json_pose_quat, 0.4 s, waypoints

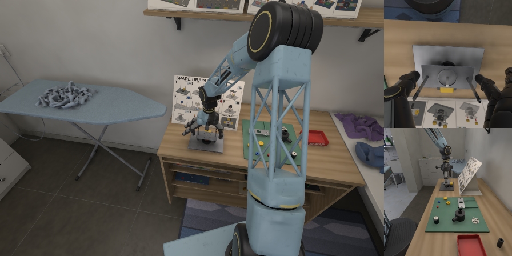R 686 -68 869, -1 0 -100, 42 91 0, 132, tips 0 -79 176, 30 124 157, 0 76 178, -30 125 157. Camera 19 184 1638, 68 -17 -71, -24 -97 0
{"arm": {"position": [0.686, -0.068, 0.869], "rotation": [0.003, -0.213, -0.977, 0.001], "gripper": 0.132, "thumb": [0.000, -0.079, 0.176], "index": [0.030, 0.124, 0.157], "middle": [0.000, 0.076, 0.178], "ring": [-0.030, 0.125, 0.157]}}

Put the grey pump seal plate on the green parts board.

{"arm": {"position": [0.686, -0.068, 0.868], "rotation": [0.002, -0.212, -0.977, 0.001], "gripper": 0.127, "thumb": [0.000, -0.075, 0.176], "middle": [0.000, 0.073, 0.178]}}
